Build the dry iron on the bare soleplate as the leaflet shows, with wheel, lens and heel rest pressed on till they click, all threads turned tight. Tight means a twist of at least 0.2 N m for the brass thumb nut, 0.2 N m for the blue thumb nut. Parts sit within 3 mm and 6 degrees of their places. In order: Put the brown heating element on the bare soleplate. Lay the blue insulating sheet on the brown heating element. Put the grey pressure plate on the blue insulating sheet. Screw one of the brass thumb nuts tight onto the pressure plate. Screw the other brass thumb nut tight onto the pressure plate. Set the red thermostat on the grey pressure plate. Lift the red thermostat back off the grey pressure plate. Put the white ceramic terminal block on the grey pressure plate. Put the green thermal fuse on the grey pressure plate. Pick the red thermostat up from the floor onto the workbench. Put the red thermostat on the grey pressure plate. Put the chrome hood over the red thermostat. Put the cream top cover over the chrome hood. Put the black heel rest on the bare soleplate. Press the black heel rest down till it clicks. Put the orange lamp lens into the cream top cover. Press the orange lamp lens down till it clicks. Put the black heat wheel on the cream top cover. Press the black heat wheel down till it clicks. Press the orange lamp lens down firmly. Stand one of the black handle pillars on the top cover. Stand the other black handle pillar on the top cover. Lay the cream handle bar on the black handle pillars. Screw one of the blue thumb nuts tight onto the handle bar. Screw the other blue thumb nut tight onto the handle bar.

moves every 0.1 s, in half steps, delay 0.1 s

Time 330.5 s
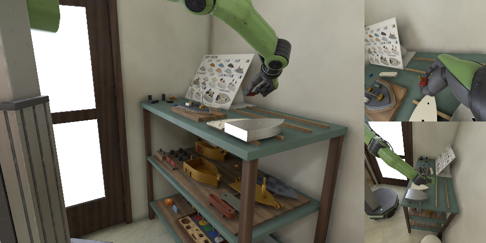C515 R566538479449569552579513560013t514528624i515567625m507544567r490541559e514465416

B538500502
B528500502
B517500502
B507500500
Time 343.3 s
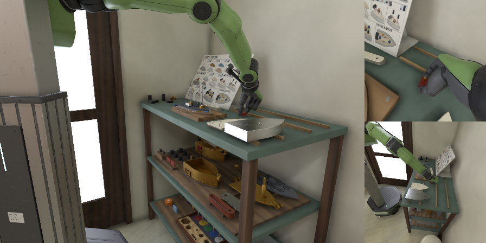C515 R566559495471592526576506565012t515527624i516566625m506544564r490542557e518466435

R503456501502480512500m500501499r500501499
R497458503500474506500
R478458522501466504500
R456456541505456503500
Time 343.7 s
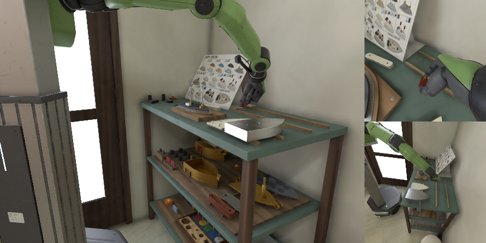C515 R566550496461590520564511576013t515527624i516566625m506545563r490543556e519462439

R443452552507452502500
R440450550508452504500
R438448549506452505500
R435446546508452504500
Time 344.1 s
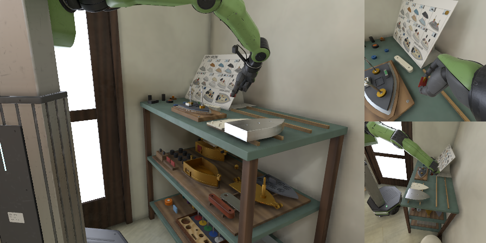C515 R554540506454588509533508594013t515527624i516566625m506545563r490543556e520456446

R432442544508452506500
R430440543508452506500
R427438542508454506500
R424436539508454506500
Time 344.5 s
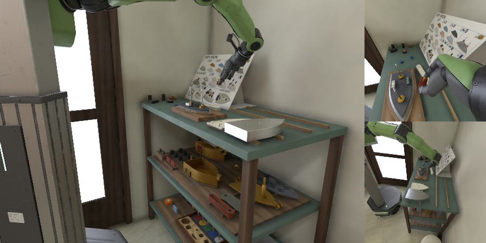C515 R539528515450586496498503600013t515527624i516566625m506545563r490543556e519449454

R424434537508454506500
R422432533508456506500
R425436528506458506500
R431440522506464505500
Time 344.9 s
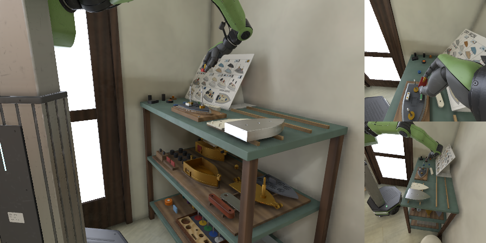C515 R523513523450585484465496594013t515527624i516566625m506545563r490543556e517440462

R444450516506470505500
R459462511505478503500
R477480505503488501500
hold
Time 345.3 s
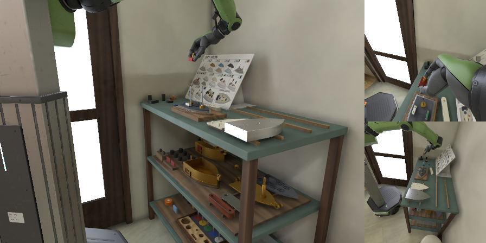C515 R512504526452585477447493584013t515527624i516566625m506545563r490543556e515434465

R499500498
hold
hold
B500500491
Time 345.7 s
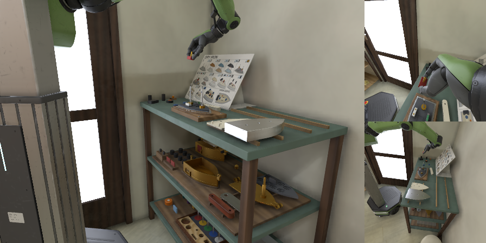C515 R512504526452585477446492584013t515527624i516566625m506545563r490543556e515434465

B500500477
R501500497 B500500468
B500500474
hold
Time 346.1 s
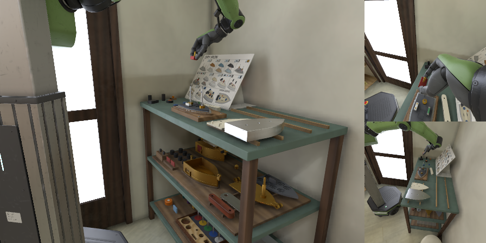C515 R518504518450585480452492587013t515527624i516566625m506545563r490543556e517435456

R497500503
hold
hold
hold
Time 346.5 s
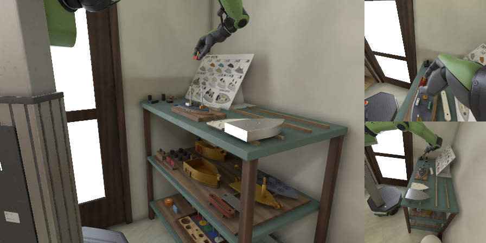C515 R518504517450585481453493588013t515527624i516566625m506545563r490543556e517435455

hold
hold
hold
R500504500
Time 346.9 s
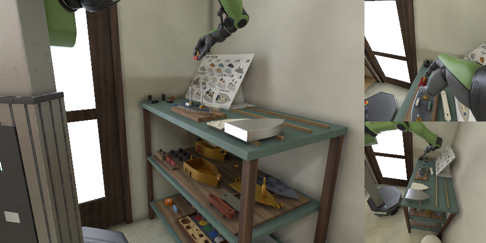C515 R518504517450585481453492588013t515527624i516566625m506545563r490543556e517435456

R499506498497502499500
R499506498
hold
R498500501500500500500
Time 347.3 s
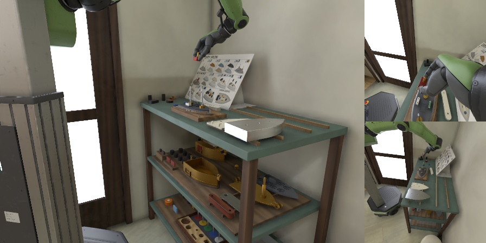C515 R518505516450584480453494588013t515527624i516566625m506545563r490543556e517435456

hold
hold
R500508500e500508500
R500524500e500524500
R500540500e500538500
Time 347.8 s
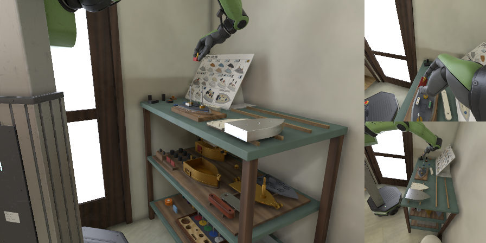C515 R518506516450584480453494588013t515527624i516566625m506545563r490543556e517437456

R501550502e500544500
R501554502e500548500
R500548500e500546500
R500546500e500544500
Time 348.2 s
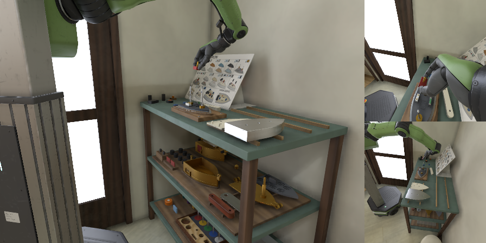C515 R518517516451585480454494588013t515527624i516566625m506545563r490543556e517447456

R501546502e500544500
R501540502e500542500
R501524502e498532501
hold
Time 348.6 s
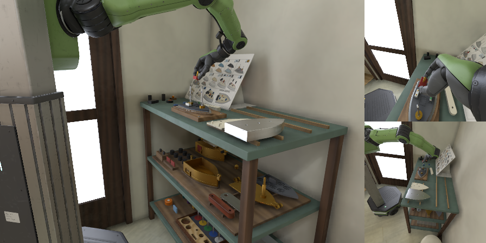C515 R518526516450584480453494588013t515527624i516566625m506545563r490543556e517456456

hold
hold
hold
hold
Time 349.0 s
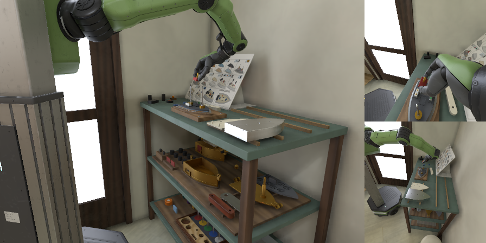C515 R518526516450584480453494588013t515527624i516566625m506545563r490543556e517456456

R497530499501500496500
R497558497501500489500
R497568497502500487500
R497566499503502484500
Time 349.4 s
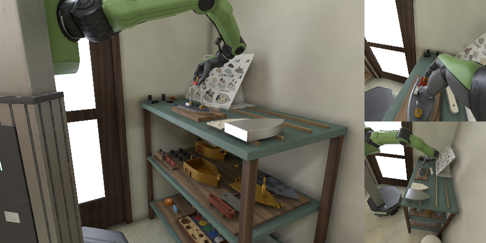C515 R518534516454587480453495588013t515527624i516566625m506545563r490543556e518459457

R496564499503502484500
R496560499503500484500
R496546501502500487500
R498532501501500489500
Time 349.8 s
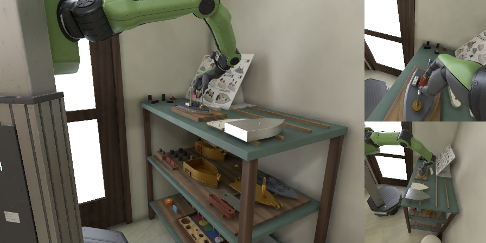C515 R518548516464592482453499588013t515527624i516566625m506545563r490543556e518461457

R498520501502500493500
R498514501503500495500
R498510501
R498506501499500498500
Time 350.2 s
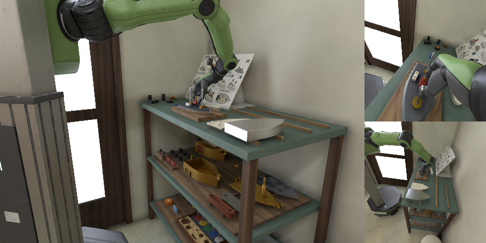C515 R518552516469594484453500588013t515527624i516566625m506545563r490543556e518461458

hold
hold
R500500500
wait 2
R501500502
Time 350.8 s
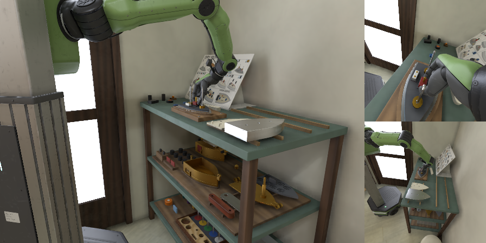C515 R517553516469594483453500588013t515527624i516566625m506545563r490543556e518461458

R501500502502502499500
R501498502
hold
hold
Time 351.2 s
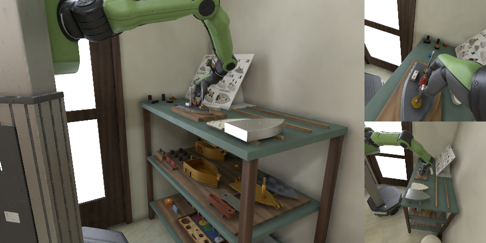C515 R518553516469594484454500589013t515527624i516566625m506545563r490543556e518462457

R500500500
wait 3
R499504498499498498500
R499506498
R498506501499500498500
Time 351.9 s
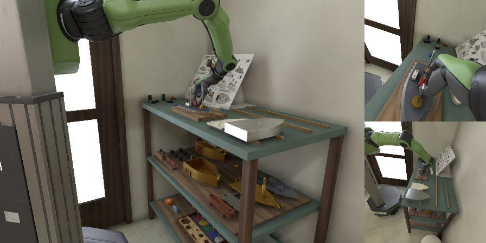C515 R518554516470594484453500588013t515527624i516566625m506545563r490543556e518462458

hold
R500502500
hold
hold
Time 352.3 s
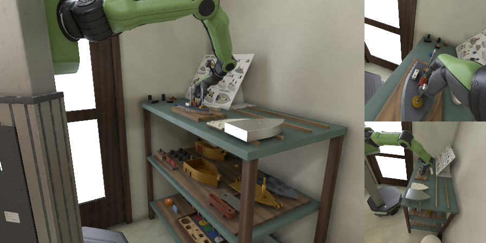C515 R518554516471594484454501589013t516528624i516566625m506545563r490543556e518462458

Rt500506499i500493498
Rt500502500i500498500
Rt500499500i500501500
Rt500498500i501502500
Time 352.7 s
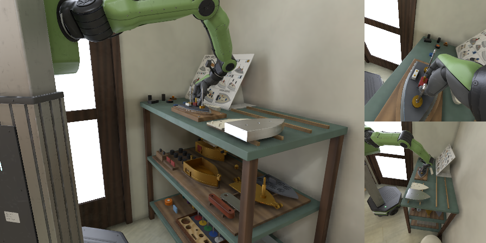C515 R518554516471594484454501589014t515527624i515567626m506545563r490543556e518462458

Rt500496500i500503500
Rt500497500i500502500
Rm500500502r500499502
Rt500499500i500501500m500499506r500499505
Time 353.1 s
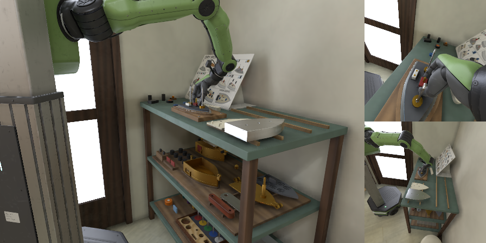C515 R518554516471594484454501589018t515524624i515570626m506545563r490542556e518462458

Rt500499500m500500506r500498506
Rm500500506r500498506
Rt500499500m500500505r500499505
Rm500500502
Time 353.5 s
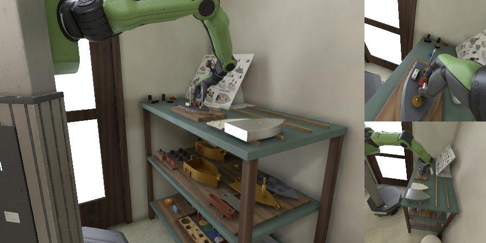C515 R518554516471594484454501589019t515523624i515571626m506544570r490540563e518462458

Rm500500502r500500502
Rm500500502r500500501
R500498500
R500494500
R500488500499498503500
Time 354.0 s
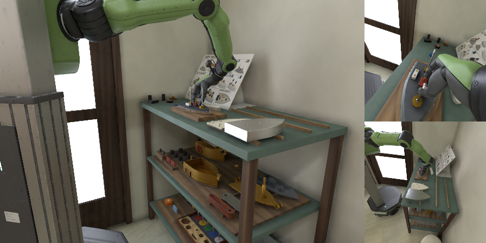C515 R518554516470594484454501589020t515523624i515571626m506544574r490540566e518462458

R502482499499498504500
R511476494500498506500
R521472487499498509500
R528468483499496509500
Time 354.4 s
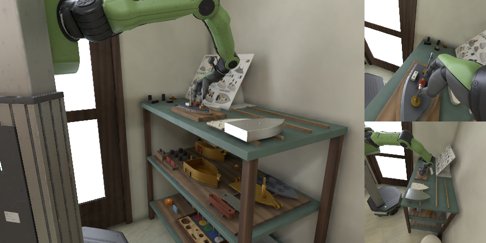C515 R520549515466593483452499588020t515523624i515571626m506544574r490540566e518461457

R526464483499496509500
R516460491499496509500
R505456496499496509500
R500454500499496509500
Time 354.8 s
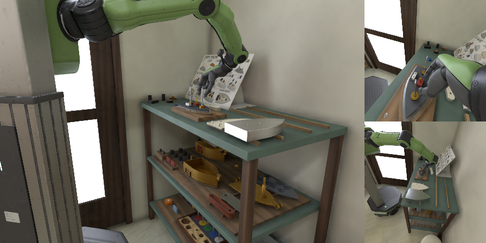C515 R524540512461590481450496586020t515523624i515571626m506544574r490540566e518461457

R501454502498496507500
R500454500498496507500
R500456500498496507500
R499474498
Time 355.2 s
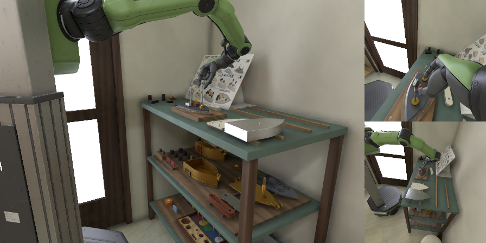C515 R524531513456588479447494585020t515523624i515571626m506544574r490540566e517458457

R500490500
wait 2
Ri500501500
Rt500493502i499510500m499501505r500500501
Rt499474501i500529497m498510522r499502515
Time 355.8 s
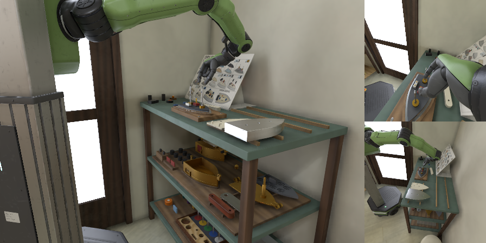C515 R524529513456587478447494585020t515523624i515572626m506544574r490540566e517458458

Rt498457494i501543490m497544540r497525542
Rt500452483i505545483m498577530r497562546
Rt500465481i506531484m499575510r498587521
Rt500482487m502546494
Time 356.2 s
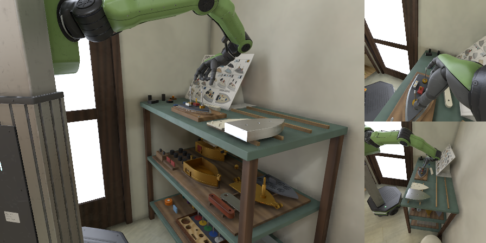C515 R524529513456587478447494585096t514475616i518620614m503600617r487579615e517458458

Rt501494494m501517493
Rt501498498r501510494
B500500499
B500500490
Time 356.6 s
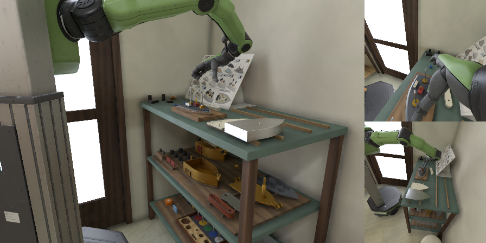C515 R524529513456587478447494585096t515464607i521629607m504630608r487630605e517458457

B500500473
R501500496 B500500455
B500500443
B500500438
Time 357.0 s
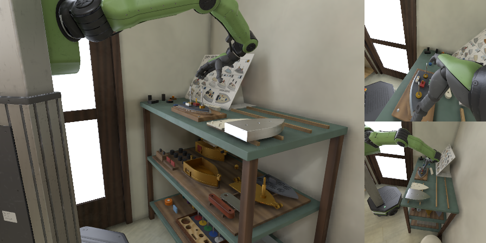C515 R531529500454587482455494589096t515463607i521629607m504630608r488631604e519458443

B500500441
R498498501500500500500 B500500452
B500500468
R499500503 B500500486
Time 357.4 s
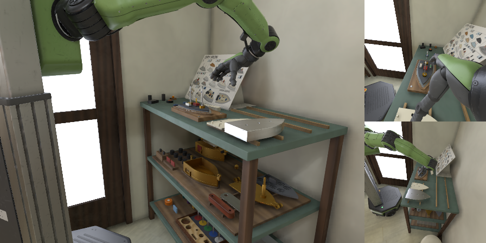C515 R539529476452587490470494595096t515463607i521629607m504630608r488631604e519458424

R497500505
hold
hold
hold
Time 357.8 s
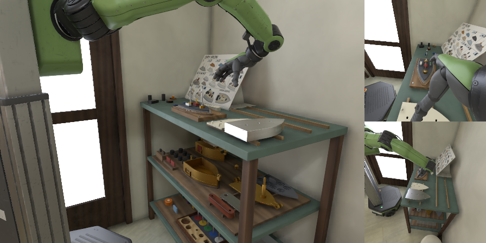C515 R540529475452587491471494596096t515463607i521629607m504630608r488631604e519458423

hold
R500496500
R498484501e500486500
R498474501e500474500
